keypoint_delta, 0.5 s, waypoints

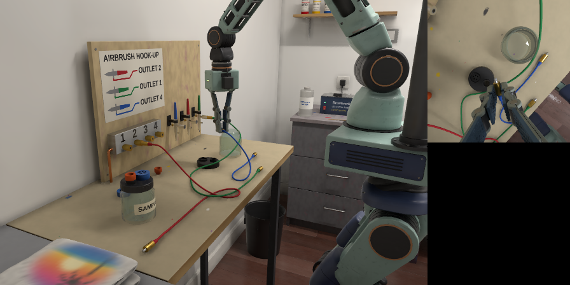R 27 277 1117, 1 100 0, 91 -1 42, 11. Base. Camera 407, 0 29 96, 100 0 0

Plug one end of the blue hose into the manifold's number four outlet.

R386507469517500497480500505 B500500500
